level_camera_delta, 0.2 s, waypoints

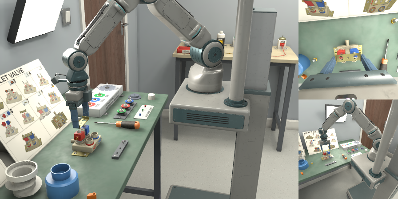R -250 493 1068, 1 100 0, 23 0 97, 79. Base. Camera 603, 0 36 93, 100 0 0

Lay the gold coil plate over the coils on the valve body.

R499505500500501501490
